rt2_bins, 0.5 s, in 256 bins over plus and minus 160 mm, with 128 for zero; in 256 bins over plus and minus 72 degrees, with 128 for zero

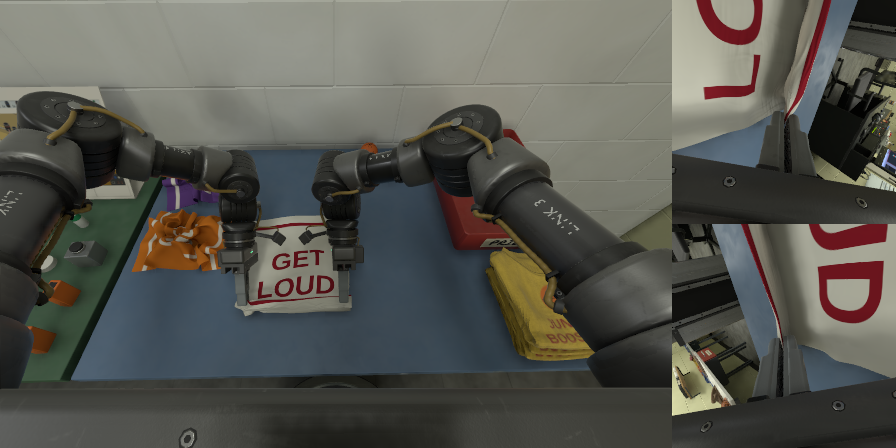R 349 -18 836, -75 -2 -66, 66 2 -75, 3. L 342 206 836, -75 -2 -66, -66 -3 75, 3. Base. Head 0 54. Camera 123 0 1429, 58 0 -81, 0 -100 0

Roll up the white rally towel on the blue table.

0 144 129 121 127 130 127 251 144 128 121 128 129 128 244 128 128 128 128 128
